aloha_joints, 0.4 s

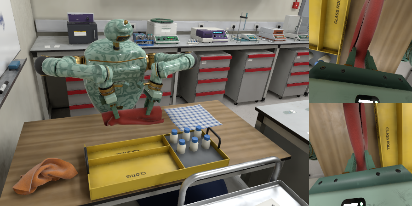R joints 127 29 -101 89 -92 91 -61, 572 -86 934, -1 26 -97, 100 2 0, 25. L joints 125 26 -98 88 -95 92 -55, 575 64 934, 0 -26 -97, -100 -5 1, 25. Torso joints 166. Base. Camera 1502 -244 1462, -84 31 -44, 33 94 5
[2.179, 0.461, -1.714, 1.535, -1.650, 1.608, -0.961, 0.23, 2.213, 0.515, -1.762, 1.560, -1.601, 1.596, -1.071, 0.22, 0.166, 0.000, 0.000, 0.000]

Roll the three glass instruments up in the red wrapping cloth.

[2.176, 0.463, -1.709, 1.535, -1.649, 1.603, -0.959, 0.20, 2.210, 0.512, -1.762, 1.556, -1.598, 1.597, -1.079, 0.19, 0.166, 0.007, -0.006, 0.000]
